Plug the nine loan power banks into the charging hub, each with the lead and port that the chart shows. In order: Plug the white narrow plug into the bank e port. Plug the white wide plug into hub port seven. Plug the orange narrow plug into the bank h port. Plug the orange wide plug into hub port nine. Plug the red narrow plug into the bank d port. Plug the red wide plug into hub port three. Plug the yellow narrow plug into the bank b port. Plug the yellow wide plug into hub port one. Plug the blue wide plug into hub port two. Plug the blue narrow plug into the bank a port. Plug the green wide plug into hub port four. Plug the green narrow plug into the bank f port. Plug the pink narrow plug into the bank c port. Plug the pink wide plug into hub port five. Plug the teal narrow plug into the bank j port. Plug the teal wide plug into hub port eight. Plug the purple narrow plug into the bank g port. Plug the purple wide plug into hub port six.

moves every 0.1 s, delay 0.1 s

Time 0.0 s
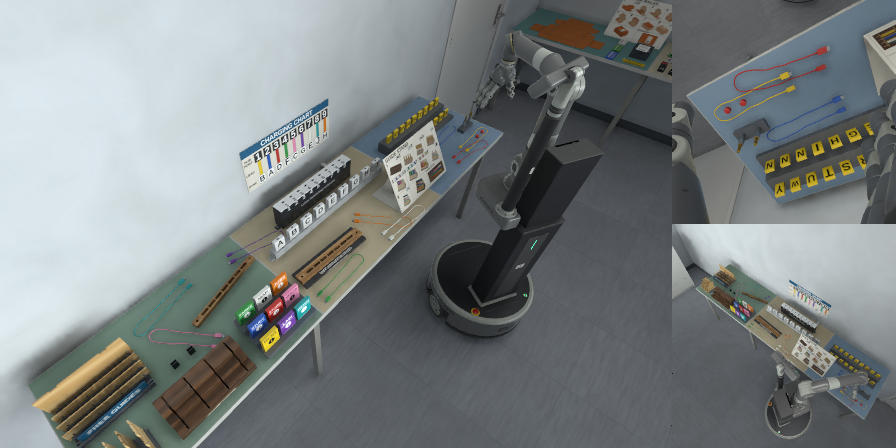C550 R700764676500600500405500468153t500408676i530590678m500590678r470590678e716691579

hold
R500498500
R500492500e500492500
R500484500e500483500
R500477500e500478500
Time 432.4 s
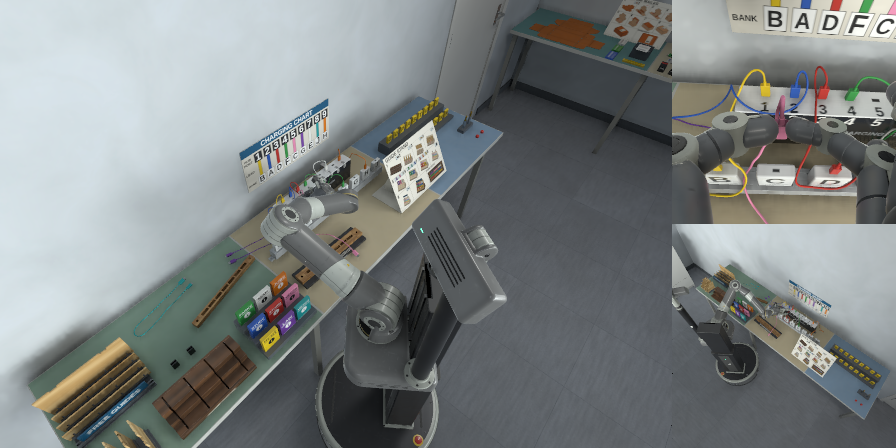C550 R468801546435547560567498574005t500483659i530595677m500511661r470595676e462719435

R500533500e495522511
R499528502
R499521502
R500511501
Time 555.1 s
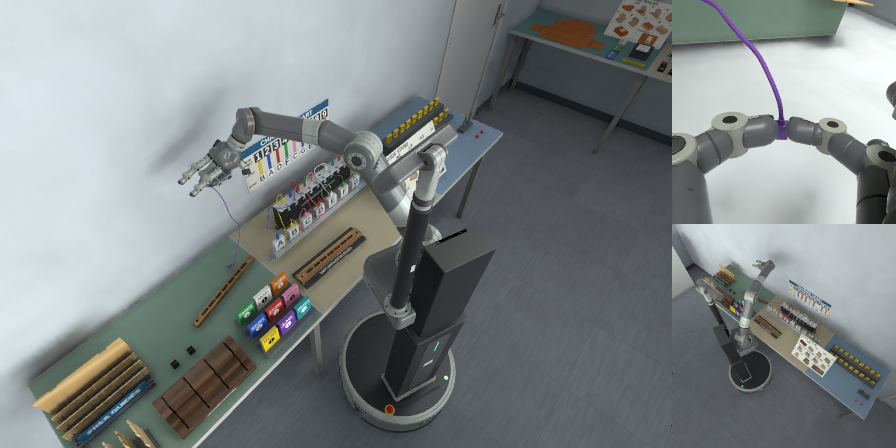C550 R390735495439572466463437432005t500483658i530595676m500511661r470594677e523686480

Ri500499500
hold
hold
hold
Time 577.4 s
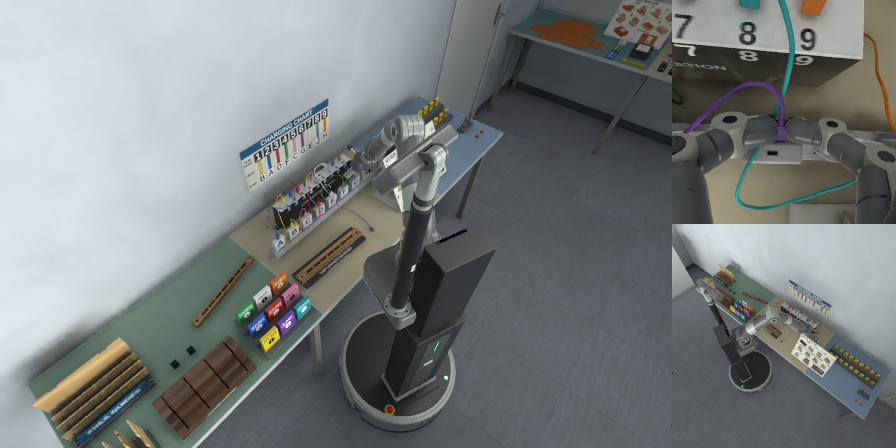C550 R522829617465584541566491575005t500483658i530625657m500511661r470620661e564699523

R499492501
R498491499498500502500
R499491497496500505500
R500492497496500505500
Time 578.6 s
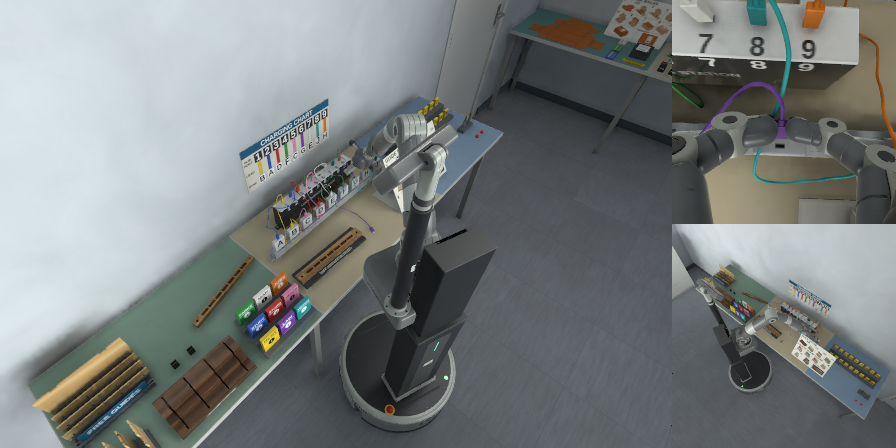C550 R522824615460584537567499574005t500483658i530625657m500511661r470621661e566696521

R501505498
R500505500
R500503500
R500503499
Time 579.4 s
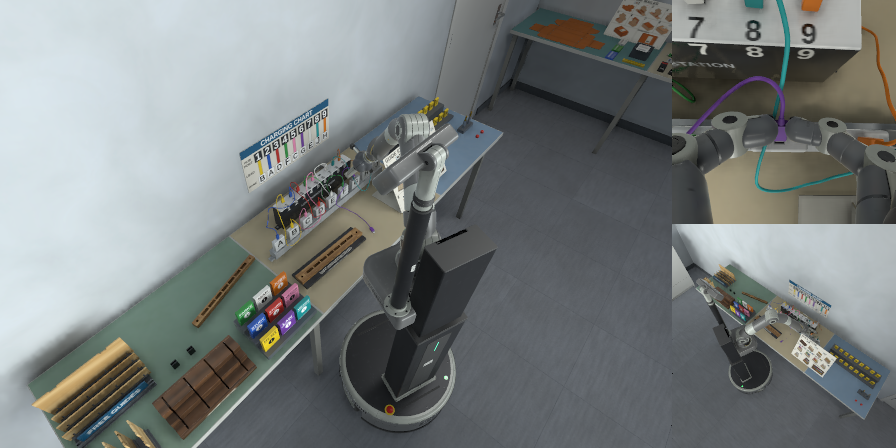C550 R523827614462584539568496573005t500483658i530625657m500511661r470621661e567697522

R502502498498500497500
R503501497495500495500
R503501496494501494500
R504501496495501493500
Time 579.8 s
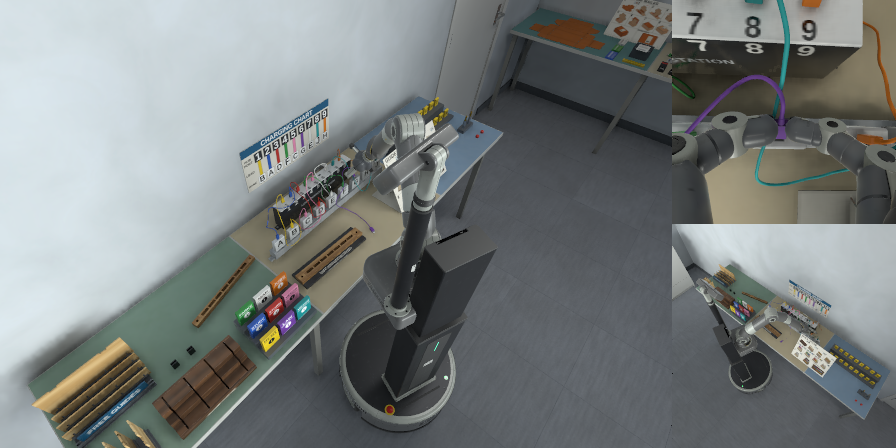C550 R524827614465586537568496573005t500483658i530625657m500511661r470621661e561696521

R504502496495500493500
R504502496494500493500
R503503496494501494500
R503503497494501494500
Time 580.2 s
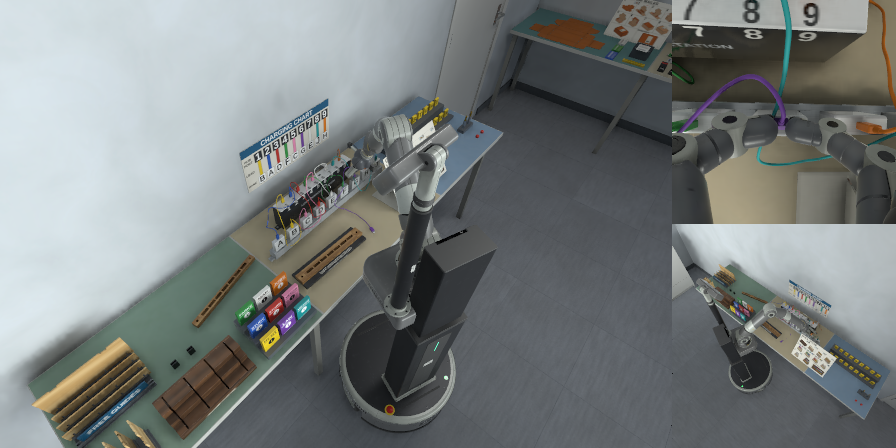C550 R525826612473592530568496573005t500483658i530625657m500511661r470621661e551697518

R503505498
R501508499
R501509499499500499500
R500510499
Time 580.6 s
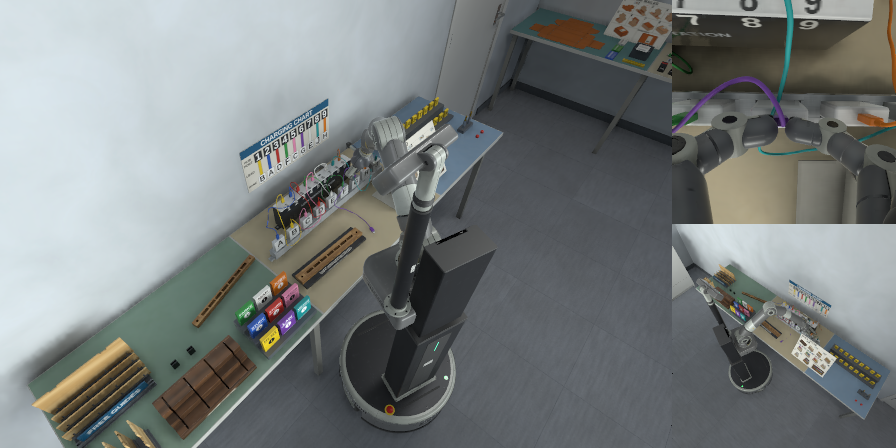C550 R526827612478594526568496573005t500483658i530625657m500511661r470621661e546698518

R499511500t500508495i500503497r500503497
R499511500
R500510500m500487494r500503497
R500511499t500509496i500503497m500488494
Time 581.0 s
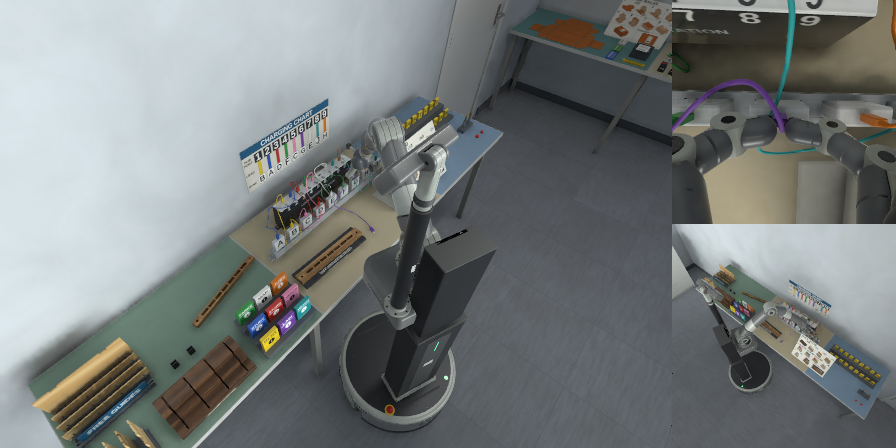C550 R527828611478594525568496573006t500482658i530625657m500511660r470621661e546699519

Rm500487494
Rt500507497i500503497r500503497
R499510500
hold
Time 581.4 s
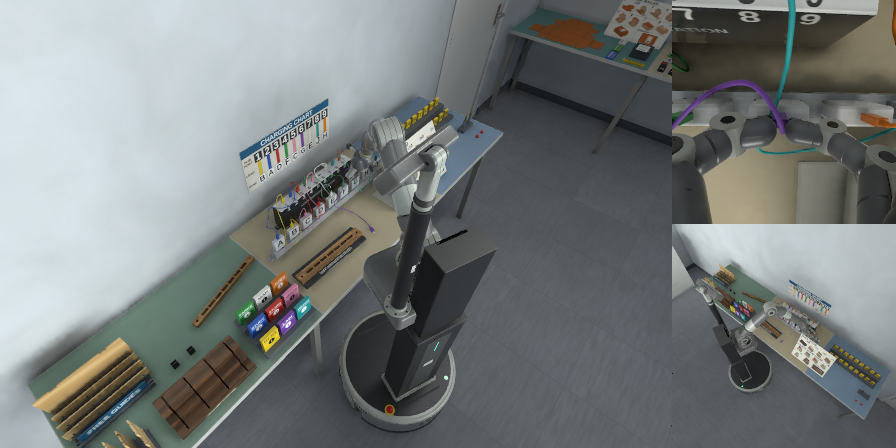C550 R527829611478594526568496573006t500482657i530626656m500511659r470620661e546699519

hold
Rr500503497
R499505499t500503499i500501499m500494498r500502499
R499501499t500499500i500501500m500499500r500501500
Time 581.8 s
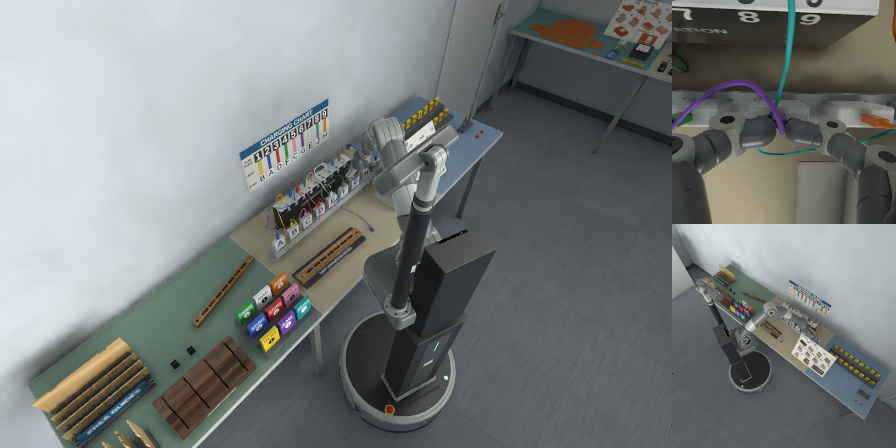C550 R527829612478594525568496573006t500481657i530627655m500511659r470618663e546700519

R499500499t500498500m500502500
Rt500497500m500503500
R500499500t500495500m500505500
R500497500t500496500m500504500
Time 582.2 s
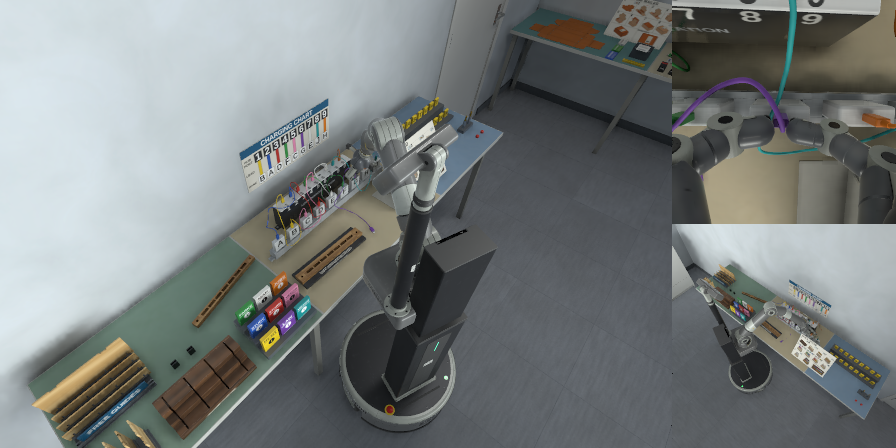C550 R526829611479594525568496573010t500479657i530627655m500513659r470619662e546699519

Rt500499500m500504500r500501499
Rt500501500i500499501m500505500r500504497
Ri500498502m500504501r500505496
Rr500506495
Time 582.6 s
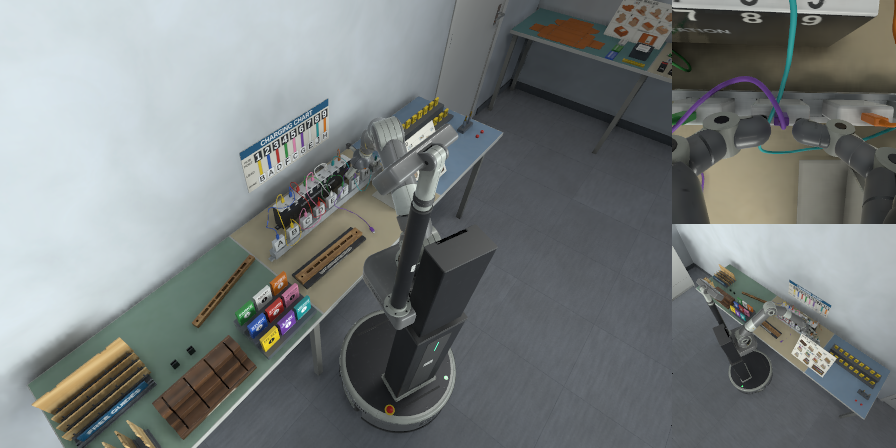C550 R526828611479594525568496573017t500477657i530627655m500518659r470619662e546699518

R500498500t500497501m500505501
R501489499t500495501m500506500
R502478498r500501498
R502467495r500501499
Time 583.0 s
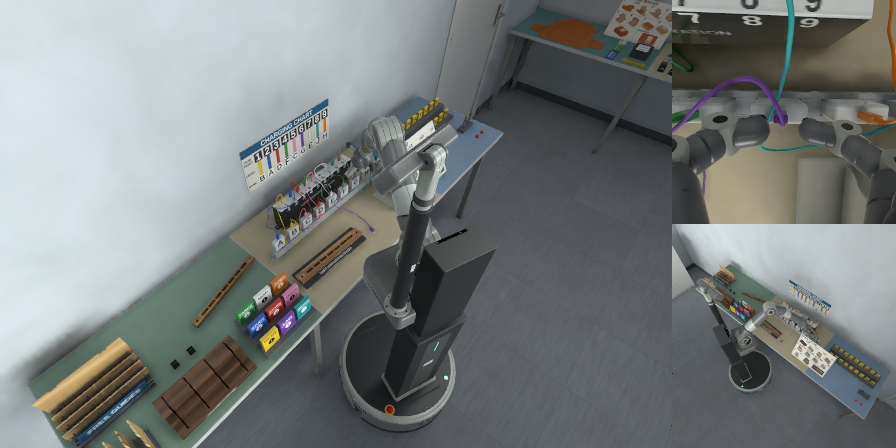C550 R527825611479594525568496573025t500475658i530625657m500523660r470624658e546698517

R500461491t500498500
R495460480499501499500
R488464469497502498500
R480474459495504497500
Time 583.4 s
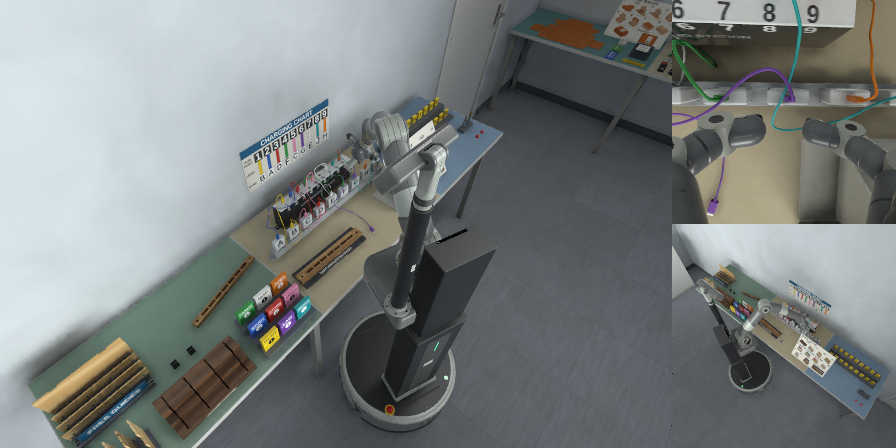C550 R526808605479595525569496572029t500473658i530625657m500525660r470625657e547689507

R476487454494505495500
R478499451492506494500
R485507450490507494500
R499516452488509492500
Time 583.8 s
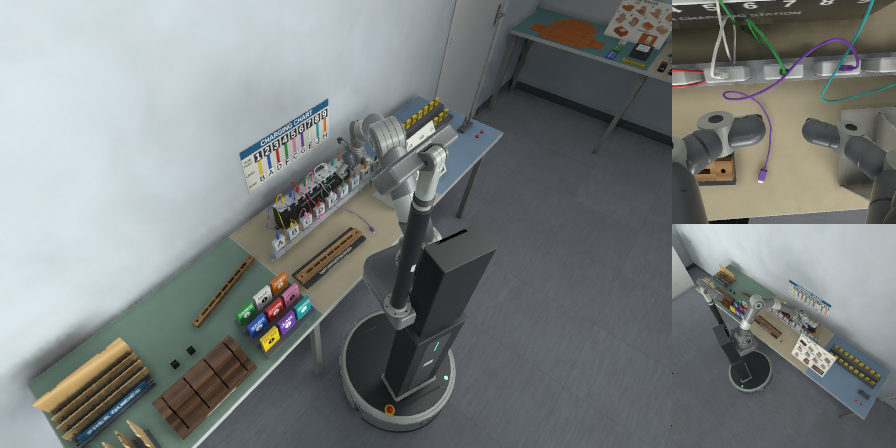C550 R517803584487598518575498566029t500473658i530625657m500525660r470625657e541682493

R511524456486511491500
R520530462484513490500
R526534467483514489500
R529536471482514488500
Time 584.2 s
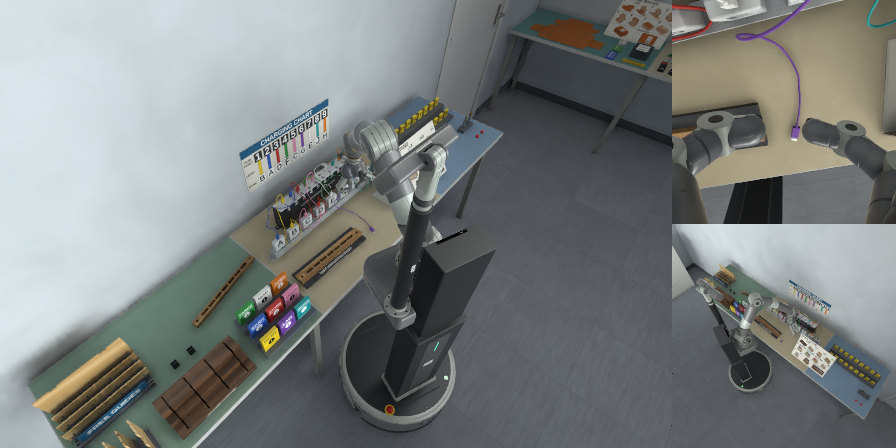C550 R523814566501600498585500552029t500473658i530625657m500525660r470625657e535683489

R529537472482514488500
R528540475484513489500
R528542478485512491500
R524541483488510492500
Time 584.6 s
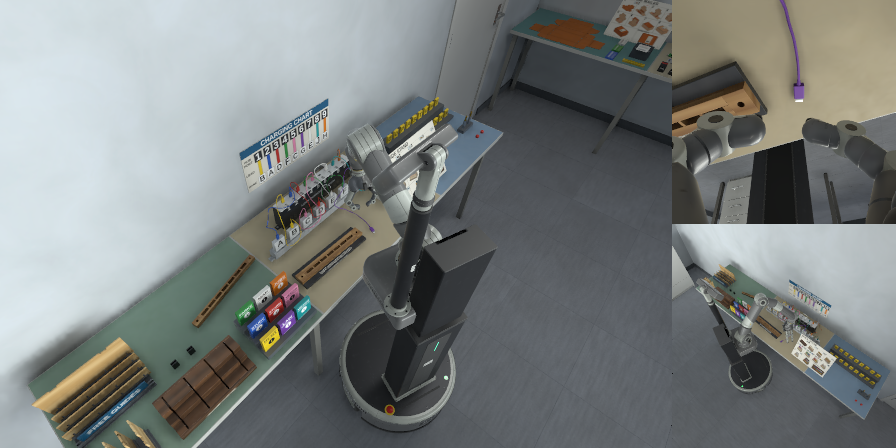C550 R535831553514595472594496534029t500473658i530625657m500525660r470625657e526694500

R520538488491508494500
R515531491495504497500
R511523495
R506512497500500500500
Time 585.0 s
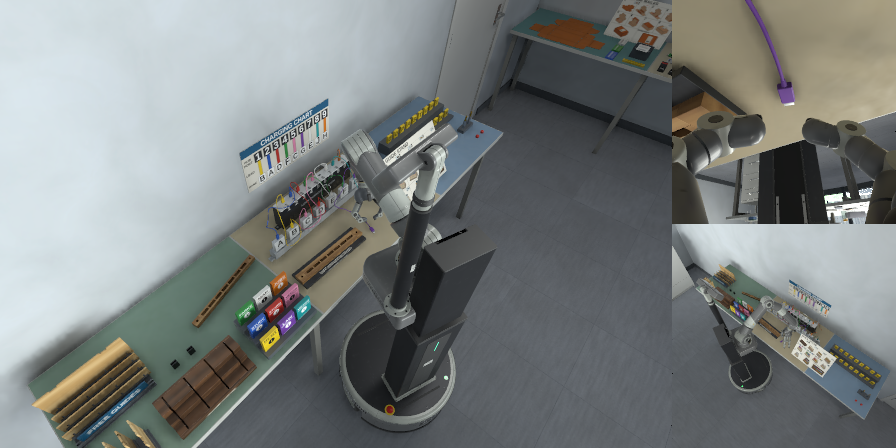C550 R543846548518590460596492525029t500473658i530625657m500525660r470625657e522708512

R502504499
Re496501498
hold
hold
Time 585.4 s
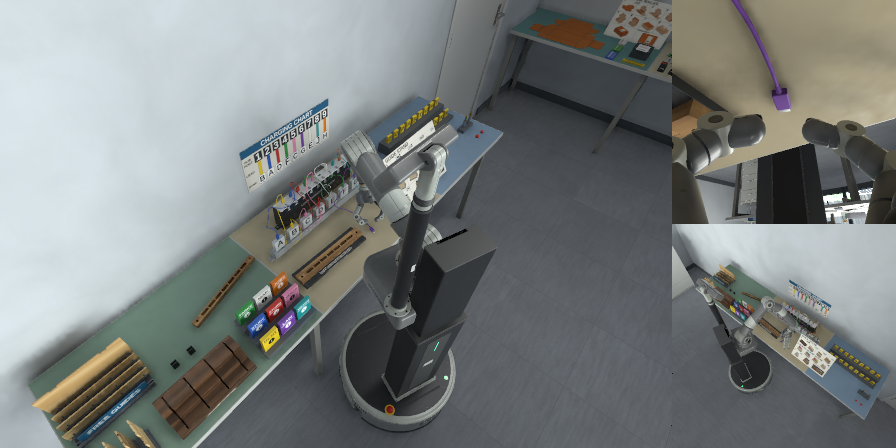C550 R544848548518590459596492525029t500473658i530625657m500525660r470625657e521710513

R501506500501500500500t500501500
R501513501t500503499i500499501m500497499r500498501
R500516500501500500500t500502500i500499500m500498500r500500499
R500516500t500502500i500499501m500497499r500499501
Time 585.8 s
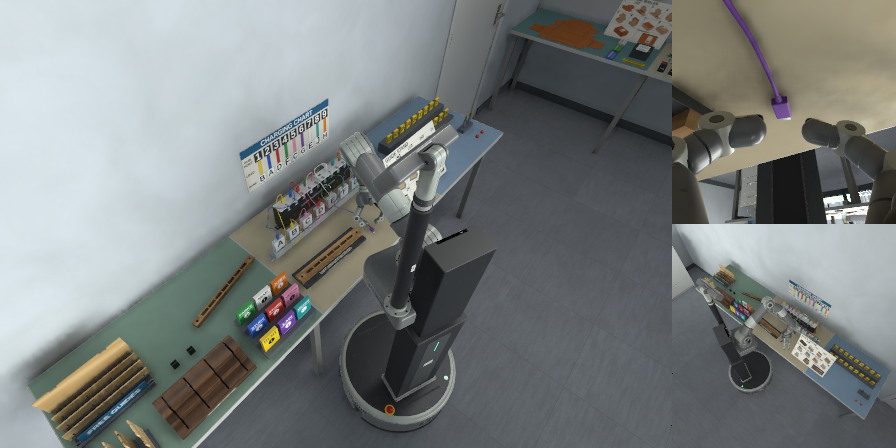C550 R545851548518590460596492525027t500474657i530625657m500524660r470623658e520712514

R500513500501500500500t500504499i500496503m500494498r500496504
R500510500t500499500i500503497m500500501r500501500
R500506500t500499500i500503497
R500504500
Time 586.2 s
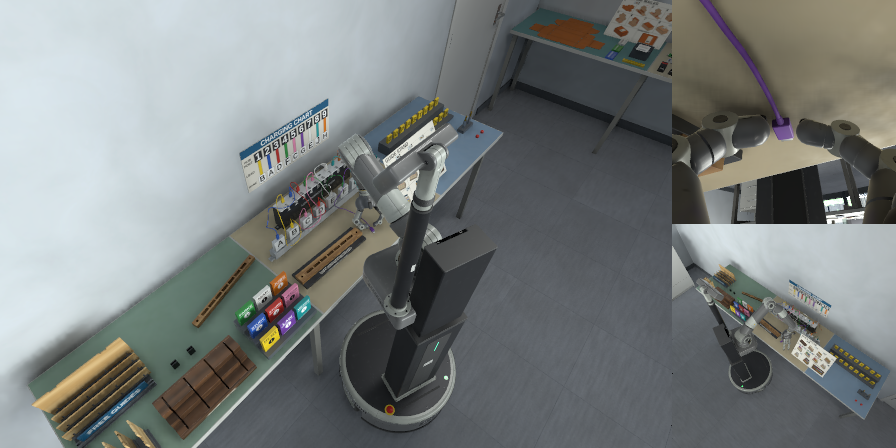C550 R544857548518590461596492525022t500476657i530622659m500521659r470623659e519716516

hold
Rt500499501m500501500
hold
Rt500499502
R501501500t500503502m500495500
Rt500504501
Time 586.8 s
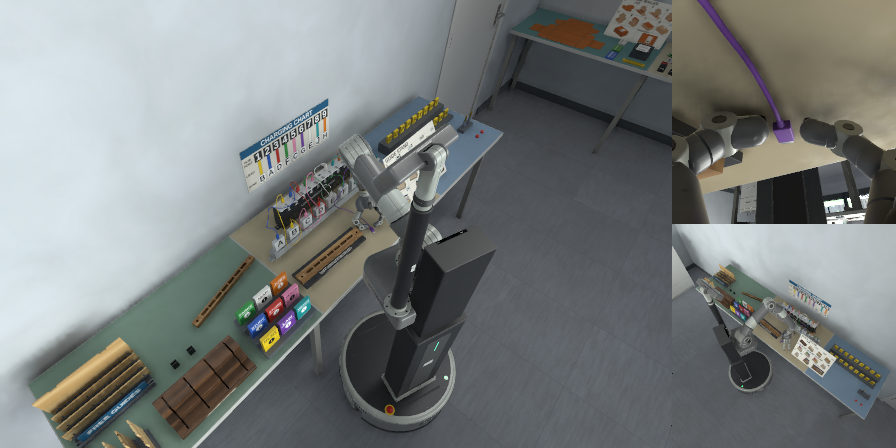C550 R544857548517591461596492525025t500476657i530624657m500523660r470624657e519716516

R501500499m500495500
R502501499500500500500t500503501m500495500
Rt500503501m500495500
R501501500m500495500
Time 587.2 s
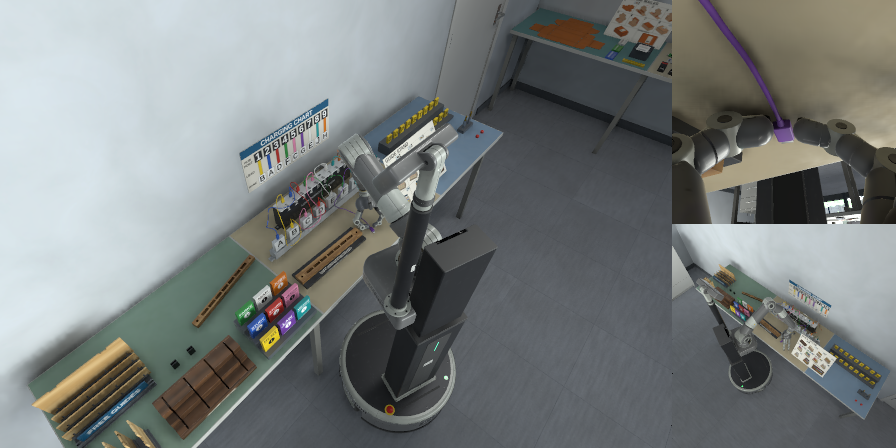C550 R545857548517591461596493525014t500480658i530624657m500517660r470624657e519716516

Rt500503500m500495500
Rt500504500m500495500
Rt500503498i500498502m500492496r500499501
Rt500508495i500493506m500485490r500495504
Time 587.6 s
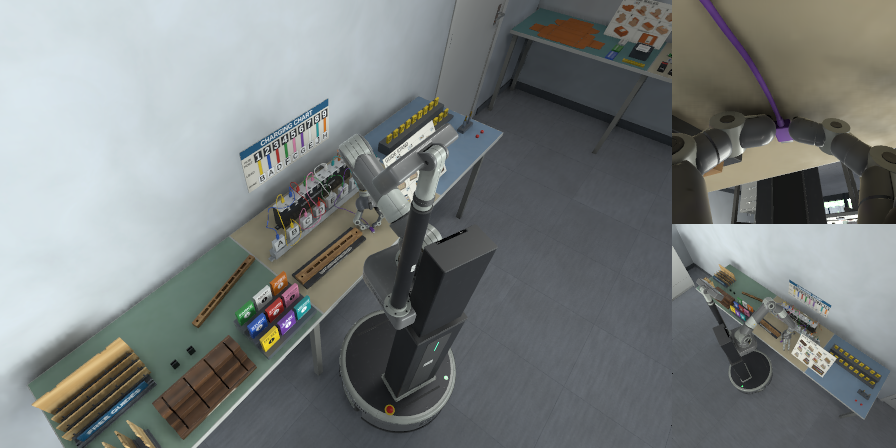C550 R544857548517591461597493525010t500481658i530624657m500514661r470624657e520716516

R504500504t500512492m500478485r500491507
R507498507i500492506m500479486r500492507
R509499509t500514492i500492506m500479487r500492506
R508501508i500492506r500492506
